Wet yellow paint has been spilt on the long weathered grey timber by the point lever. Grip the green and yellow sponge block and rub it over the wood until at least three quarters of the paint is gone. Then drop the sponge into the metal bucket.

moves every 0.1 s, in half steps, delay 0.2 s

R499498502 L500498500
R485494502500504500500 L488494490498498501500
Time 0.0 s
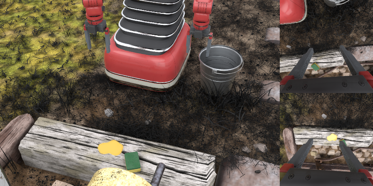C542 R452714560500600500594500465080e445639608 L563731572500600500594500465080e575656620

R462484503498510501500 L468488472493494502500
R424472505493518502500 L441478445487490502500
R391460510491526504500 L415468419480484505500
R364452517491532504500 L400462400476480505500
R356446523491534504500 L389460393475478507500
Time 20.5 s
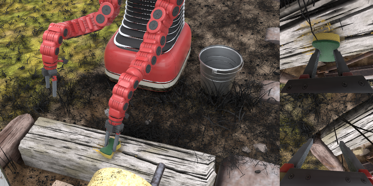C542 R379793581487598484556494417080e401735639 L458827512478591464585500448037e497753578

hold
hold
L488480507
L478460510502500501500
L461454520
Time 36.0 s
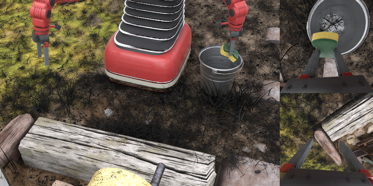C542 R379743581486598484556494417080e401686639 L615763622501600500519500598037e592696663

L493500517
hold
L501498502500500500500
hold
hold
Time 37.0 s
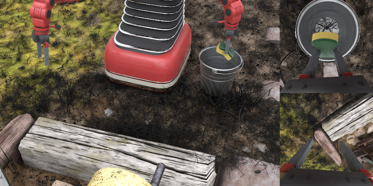C542 R379743581486598484556494417080e401686639 L613769630500600501526500596037e586699670

L501576511498500499540
L500546508498500499540
L501520502499500498540
L501504502501500498526
hold
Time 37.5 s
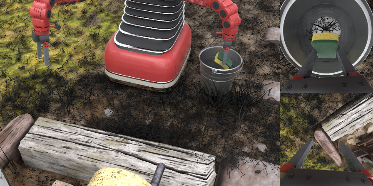C542 R379743581486598484556494417080e401686639 L613786632499600500526501596061e582708669

L500498500
L500494500
L500472500
L500444500
L500408500
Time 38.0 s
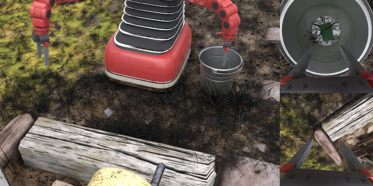C542 R379743581486598484556494417080e401686639 L613786632500600500526500596080e582709669

L501384498
L501388502e525444514
L501410502e527444514
L499448502e519460512
Le511480505
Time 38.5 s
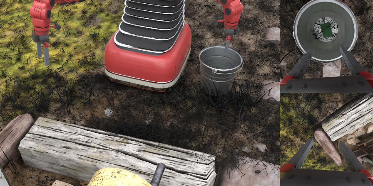C542 R379743581486598484556494417080e401686639 L613766632501600500526500596080e584700672

hold
L498498499
hold
hold
hold
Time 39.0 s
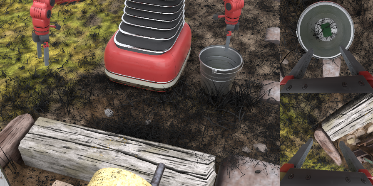C542 R379743581486598484556494417080e401686639 L613761632500600500526500597080e586695673

hold
hold
hold
hold
hold
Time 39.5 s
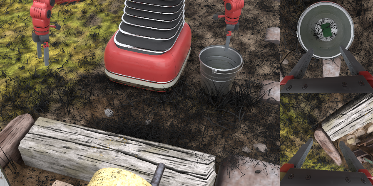C542 R379743581486598484556494417080e401686639 L613761632500600500526500597080e586695673

hold
hold
hold
hold
hold
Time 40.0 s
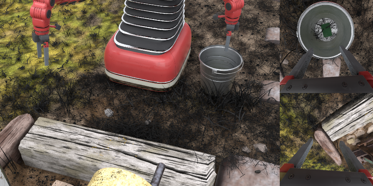C542 R379743581486598484556494417080e401686639 L613761632500600500526500596080e586695673

hold
hold
hold
hold
hold
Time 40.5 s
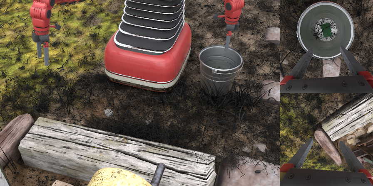C542 R379743581486598484556494417080e401686639 L613761632500600500526500596080e586695673

done
